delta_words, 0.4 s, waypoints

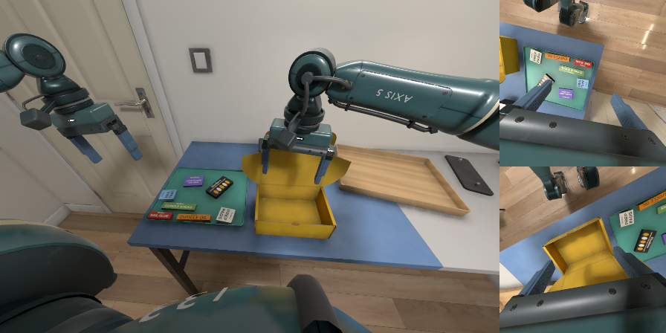R 97 263 290, 0 100 0, -96 0 29, 110. L -334 247 334, 15 99 -1, -98 15 9, 110. Base. Head 17 40. Camera 501, 0 64 77, 100 0 0

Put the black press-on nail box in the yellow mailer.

R right 0 L right 24 down 38 away 4 tipnear 2 ccw 3 tipright 6 B500500500 E500500
